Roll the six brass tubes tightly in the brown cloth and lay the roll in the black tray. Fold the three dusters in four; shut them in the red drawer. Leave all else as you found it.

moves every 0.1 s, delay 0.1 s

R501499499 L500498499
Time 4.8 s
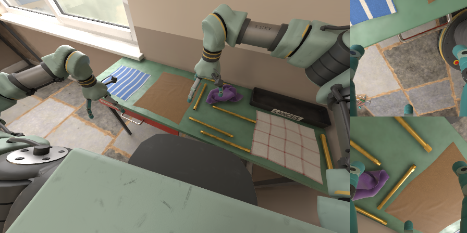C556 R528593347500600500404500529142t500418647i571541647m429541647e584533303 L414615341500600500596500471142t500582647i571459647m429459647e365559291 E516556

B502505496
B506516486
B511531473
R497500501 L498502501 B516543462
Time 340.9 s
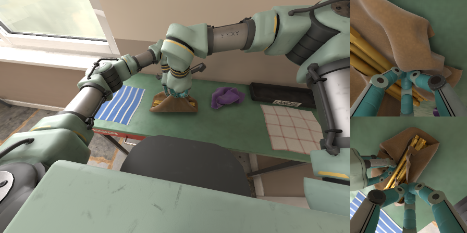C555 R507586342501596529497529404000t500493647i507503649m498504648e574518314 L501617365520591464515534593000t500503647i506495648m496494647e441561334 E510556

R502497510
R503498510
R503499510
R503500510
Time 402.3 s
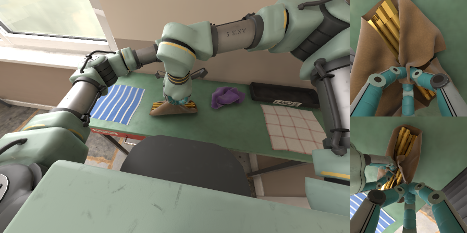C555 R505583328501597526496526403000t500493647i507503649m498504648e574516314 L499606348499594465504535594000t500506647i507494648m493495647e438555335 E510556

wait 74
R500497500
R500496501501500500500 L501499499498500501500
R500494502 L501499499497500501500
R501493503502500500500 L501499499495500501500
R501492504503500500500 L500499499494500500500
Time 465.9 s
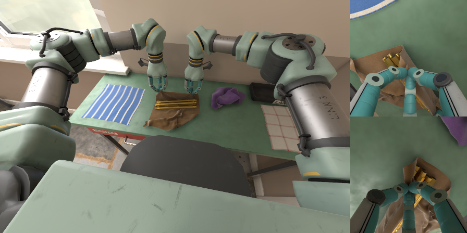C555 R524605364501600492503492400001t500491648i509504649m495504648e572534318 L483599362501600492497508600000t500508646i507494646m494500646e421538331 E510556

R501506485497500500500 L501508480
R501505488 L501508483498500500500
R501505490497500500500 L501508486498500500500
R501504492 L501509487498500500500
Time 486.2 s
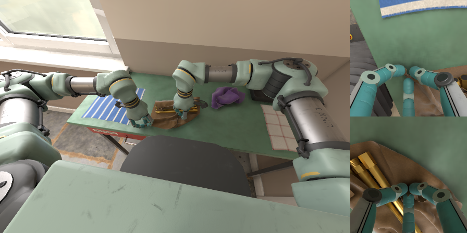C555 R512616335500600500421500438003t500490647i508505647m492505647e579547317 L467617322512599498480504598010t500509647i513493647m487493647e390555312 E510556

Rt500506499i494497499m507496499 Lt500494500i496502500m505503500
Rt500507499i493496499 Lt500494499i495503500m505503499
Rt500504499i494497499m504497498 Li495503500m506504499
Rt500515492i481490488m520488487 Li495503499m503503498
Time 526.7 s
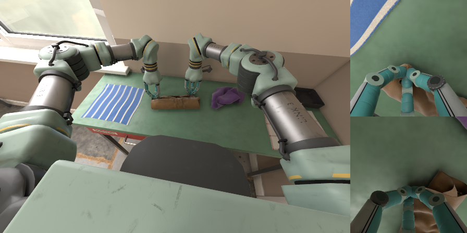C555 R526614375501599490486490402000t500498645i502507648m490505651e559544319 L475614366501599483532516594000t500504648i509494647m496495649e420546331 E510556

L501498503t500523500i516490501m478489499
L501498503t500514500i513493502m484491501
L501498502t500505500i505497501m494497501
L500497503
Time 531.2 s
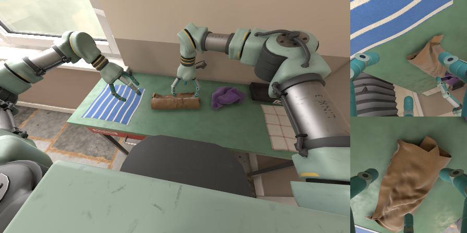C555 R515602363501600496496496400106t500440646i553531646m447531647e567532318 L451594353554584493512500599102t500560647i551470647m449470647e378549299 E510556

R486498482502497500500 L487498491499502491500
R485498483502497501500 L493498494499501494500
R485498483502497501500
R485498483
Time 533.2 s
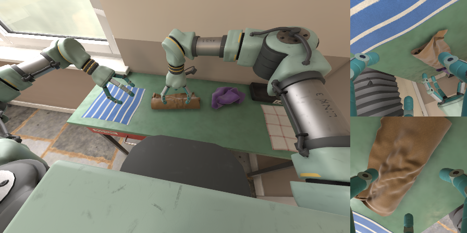C555 R504601351500600500503500400106t500440646i553531646m447531647e565531318 L446594350564576491514500599102t500560647i551470647m449470647e374550293 E510556

R501510497
R501512497
R501513496
R501513497
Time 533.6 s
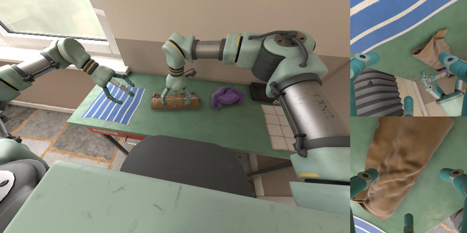C555 R504604351500600500503500400106t500440646i553531646m447531647e565533319 L446594350564576491514500599102t500560647i551470647m449470647e374550293 E510556

R501514497
R501513498
R501513499
R500513500
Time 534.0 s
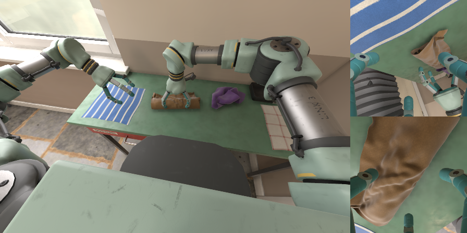C555 R504609351500600500503500400106t500440646i553531646m447531647e565536319 L446594350564576491514500599102t500560647i551470647m449470647e374550293 E510556

R500513502
R500513502
R501512503
R501510503
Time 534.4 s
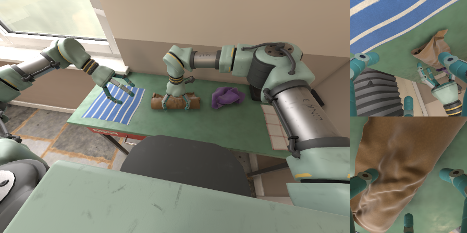C555 R503613351500600500503500400106t500440646i553531646m447531647e565539319 L446594350564576491514500599102t500560647i551470647m449470647e374550293 E510556

R501508502
hold
hold
hold
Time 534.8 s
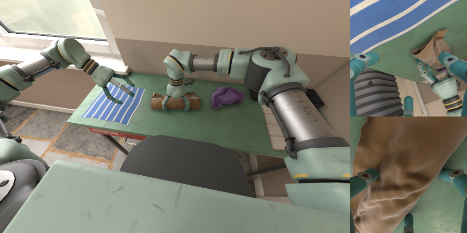C555 R503617352500600500503500400106t500440646i553531646m447531647e564541319 L446594350564577491514500599102t500560647i551470647m449470647e374550293 E510556

R501499499
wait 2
R501499499
R501500499
hold
R501500500
hold
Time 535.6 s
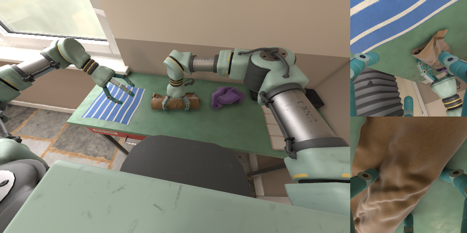C555 R504617352500600500503500400106t500440646i553531646m447531647e564541319 L446594350564576491514500599102t500560647i551470647m449470647e374550293 E510556

hold
R500499499
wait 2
Rt500515500
hold
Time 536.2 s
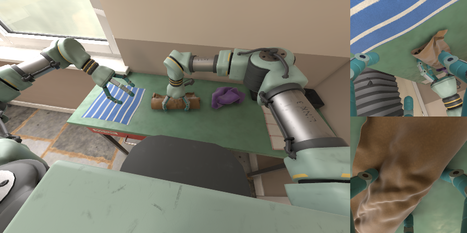C555 R503617353500600500503500400105t500440646i553531646m447531647e564542319 L446594350564576491514500599102t500560647i551470647m449470647e374550293 E510556

Rt500515500
Rt500512500
Rt500511500
Rt500512500
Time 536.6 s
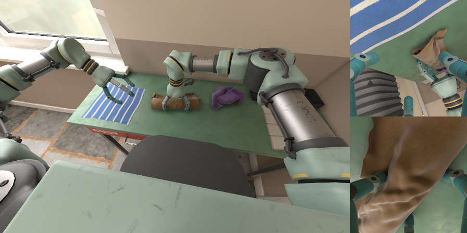C555 R503617353500600500503500400096t500455647i553531646m447532647e564542319 L446594350564576491514500599102t500560647i551470647m449470647e374550293 E510556

Rt500511499
Rt500509499
hold
hold
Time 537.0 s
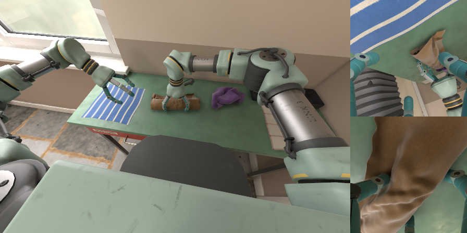C555 R503617353500600500503500400095t500458647i553533646m447533647e564542319 L446594350564576491514500599102t500560647i551470647m449470647e374550293 E510556

hold
hold
hold
hold
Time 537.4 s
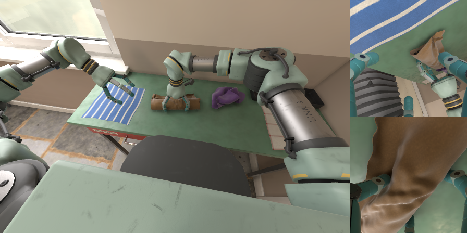C555 R503617353500600500503500400094t500459647i553533646m447533647e564542319 L446594350564576491514500599102t500560647i551470647m449470647e374550293 E510556

hold
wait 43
Rt500509499
Rt500505503
hold
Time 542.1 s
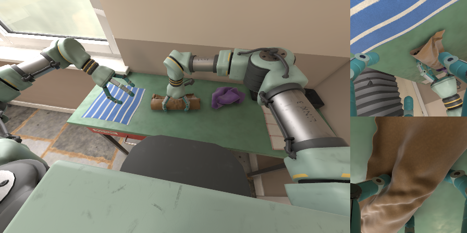C555 R503617353500600500503500400094t500460647i553533646m447533647e564542319 L446594350564576491514500599102t500560647i551470647m449470647e374550293 E510556

Rt500506502
Rt500510500
Rt500512499
Rt500512499
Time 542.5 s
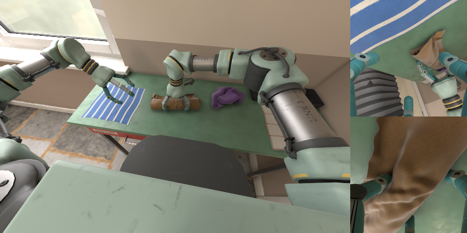C555 R503617353500600501503501400094t500461651i553533646m447534647e564541320 L446594350564576491514500599102t500560647i551470647m449470647e374550293 E510556

Rt500513499
hold
Rt500513498
Rt500515497
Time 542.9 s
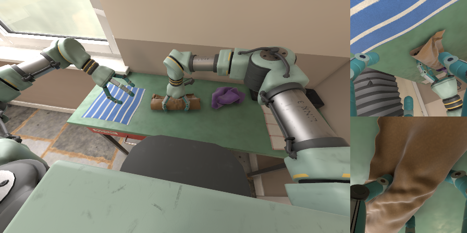C555 R503617353500600501503501400093t500463651i553535646m447535646e564541320 L446594350564576491514500599102t500560647i551470647m449470647e374550293 E510556

Rt500518495
Rt500517496
Rt500514497
Rt500512498
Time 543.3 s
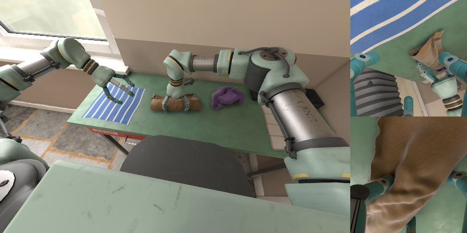C555 R503617353500600501503501400093t500465651i553537646m447537646e564541319 L446594350564576491514500599102t500560647i551470647m449470647e374550293 E510556

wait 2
R501500498
R501499498t500513498
R501498498
R501497498
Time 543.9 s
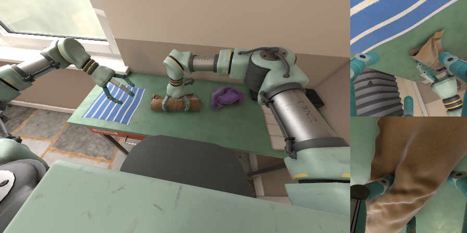C555 R503617353500600501503501400093t500465651i553537646m447537646e564541320 L446594350564576491514500599102t500560647i551470647m449470647e374550293 E510556

R501496498t500514498
R501496498
R501495498t500515497
R501495498t500516497
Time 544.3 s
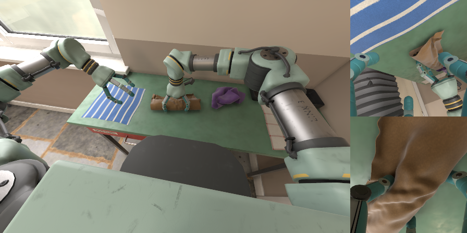C555 R503616353500600500503500400093t500465652i553537646m447537646e564541319 L446594350564576491514500599102t500560647i551470647m449470647e374550293 E510556

R501494498t500518495
R501495499t500518495
R501495499
R501497499
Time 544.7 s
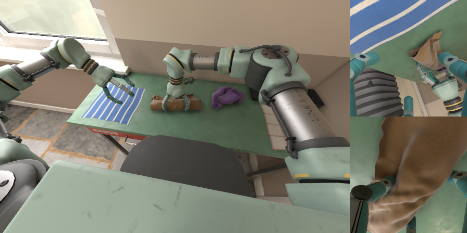C555 R503615353500600500503500400091t500469651i554538646m447537646e564540319 L446594349564576491514500599102t500560647i551470647m449470647e374550293 E510556

R501498498t500511497m501493501
hold
Rt500509498
hold
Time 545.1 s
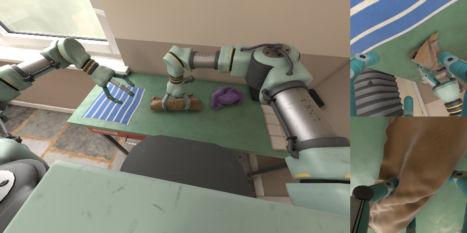C555 R504614353500600500503500400088t500473650i554537646m447536646e564539319 L446594350564576491514500599102t500560647i551470647m449470647e374550293 E510556

hold
hold
hold
hold
hold
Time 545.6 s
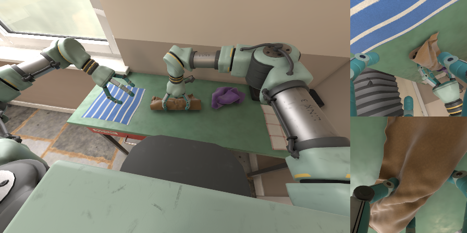C555 R504613353500600500503500400088t500474650i554536646m447536646e564539319 L446594350564576491514500599102t500560647i551470647m449470647e374550293 E510556

hold
hold
hold
hold
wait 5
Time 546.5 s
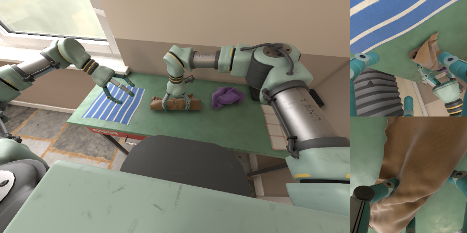C555 R504613353500600500503500400088t500474650i554536646m447536646e564539319 L446594350564576491514500599102t500560647i551470647m449470647e374550293 E510556

hold
hold
hold
hold
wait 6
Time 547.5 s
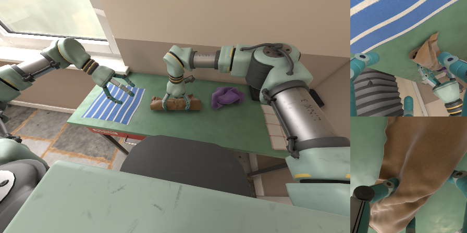C555 R504613353500600500503500400087t500474650i554536646m447536647e564539319 L446594350564576491514500599102t500560647i551470647m449470647e374550293 E510556

hold
hold
hold
hold
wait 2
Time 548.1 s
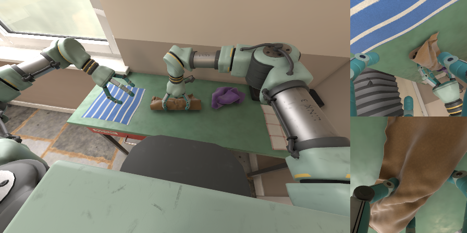C555 R504613353500600500503500400087t500474650i554536646m447536647e564539319 L446594350564576491514500599102t500560647i551470647m449470647e374550293 E510556

hold
hold
hold
hold
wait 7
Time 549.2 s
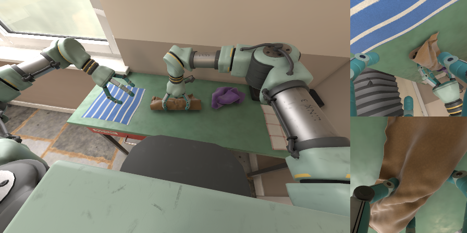C555 R504613353500600500503500400087t500474650i554536646m447536647e564539319 L446594350564576491514500599102t500560647i551470647m449470647e374550293 E510556

hold
hold
hold
hold
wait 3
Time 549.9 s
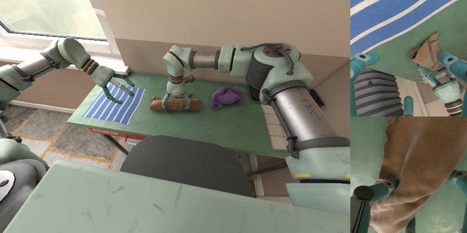C555 R504613353500600500503500400087t500474650i554536646m447536647e564539319 L446594350564576491514500599102t500560647i551470647m449470647e374550293 E510556

hold
hold
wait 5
R500500498
R500498498
